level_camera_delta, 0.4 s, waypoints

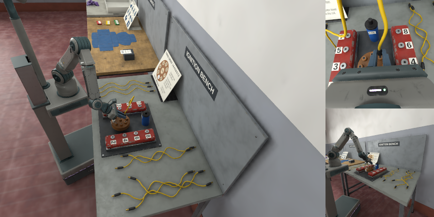R -183 1041 944, 72 66 21, 28 -1 -96, 13. Base. Camera 1210, 6 71 71, 100 -9 0

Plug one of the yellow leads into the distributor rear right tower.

R501522502500500499487 B500500500
